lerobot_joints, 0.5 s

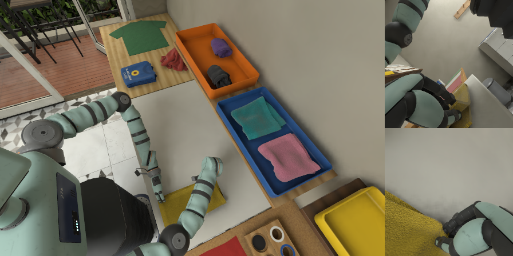R joints 78 12 -67 42 95 -85 -4, 573 -30 804, -9 -51 -85, 29 81 -51, 0, tips 17 34 103, 18 48 105, 4 45 103. L joints 69 46 -106 106 53 22 -7, 336 -20 803, 1 -59 -81, -2 81 -59, 0, tips 15 -35 104, 20 -48 105, 4 -46 104. Torso joints 244. Base. Camera 405 -198 1696, 21 46 -86, 92 -39 1
{"right_j1.pos": 77.7, "right_j2.pos": 11.9, "right_j3.pos": -67.4, "right_j4.pos": 42.3, "right_j5.pos": 95.1, "right_j6.pos": -85.2, "right_j7.pos": -3.7, "right_grip.pos": 0, "right_thumb_x.pos": 17.3, "right_thumb_y.pos": 34.4, "right_thumb_z.pos": 103.1, "right_index_x.pos": 18.5, "right_index_y.pos": 48.1, "right_index_z.pos": 105.2, "right_middle_x.pos": 3.7, "right_middle_y.pos": 45.1, "right_middle_z.pos": 103.5, "left_j1.pos": 68.9, "left_j2.pos": 45.8, "left_j3.pos": -106.0, "left_j4.pos": 106.3, "left_j5.pos": 52.7, "left_j6.pos": 22.2, "left_j7.pos": -7.0, "left_grip.pos": 0, "left_thumb_x.pos": 14.8, "left_thumb_y.pos": -34.6, "left_thumb_z.pos": 103.6, "left_index_x.pos": 19.7, "left_index_y.pos": -48.4, "left_index_z.pos": 105.4, "left_middle_x.pos": 3.8, "left_middle_y.pos": -46.4, "left_middle_z.pos": 104.4, "t1.pos": 244.4, "forward.pos": 0.0, "left.pos": 0.0, "turn_left.pos": 0.0}

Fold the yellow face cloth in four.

{"right_j1.pos": 77.5, "right_j2.pos": 12.4, "right_j3.pos": -67.4, "right_j4.pos": 43.2, "right_j5.pos": 95.1, "right_j6.pos": -85.3, "right_j7.pos": -3.3, "right_grip.pos": 0, "right_thumb_x.pos": 15.3, "right_thumb_y.pos": 51.5, "right_thumb_z.pos": 95.1, "right_index_x.pos": 16.3, "right_index_y.pos": 34.1, "right_index_z.pos": 99.3, "right_middle_x.pos": 3.9, "right_middle_y.pos": 41.8, "right_middle_z.pos": 102.0, "left_j1.pos": 68.9, "left_j2.pos": 45.8, "left_j3.pos": -106.0, "left_j4.pos": 106.3, "left_j5.pos": 52.7, "left_j6.pos": 22.2, "left_j7.pos": -7.0, "left_grip.pos": 0, "left_thumb_x.pos": 15.0, "left_thumb_y.pos": -52.6, "left_thumb_z.pos": 94.7, "left_index_x.pos": 17.1, "left_index_y.pos": -34.1, "left_index_z.pos": 99.2, "left_middle_x.pos": 3.3, "left_middle_y.pos": -41.4, "left_middle_z.pos": 101.7, "t1.pos": 244.4, "forward.pos": 0.0, "left.pos": -0.1, "turn_left.pos": 0.0}
